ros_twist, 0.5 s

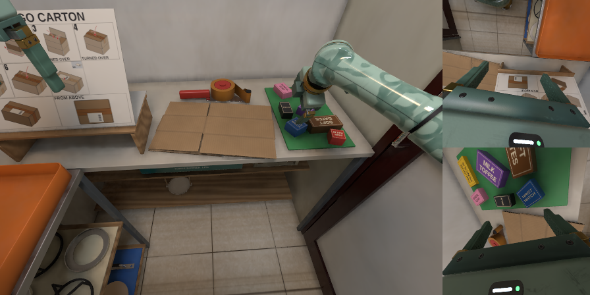R 699 -194 136, 49 2 -87, -86 -12 -49, 110. L 433 372 336, 0 0 -100, 0 100 0, 110. Base. Head 5 49. Camera 161 7 510, 66 6 -75, 9 -100 0

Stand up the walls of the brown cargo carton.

right_twist: {linear: {x: -0.024, y: -0.015, z: -0.011}, angular: {x: 0.05, y: 0.14, z: -0.09}}
right_gripper: {position: 0.110}
left_twist: {linear: {x: 0.000, y: 0.000, z: 0.000}, angular: {x: 0.00, y: 0.00, z: 0.00}}
left_gripper: {position: 0.110}
cmd_vel: {linear: {x: 0.000, y: 0.000}, angular: {z: 0.000}}
head: {pan: 0.00, tilt: 0.00}
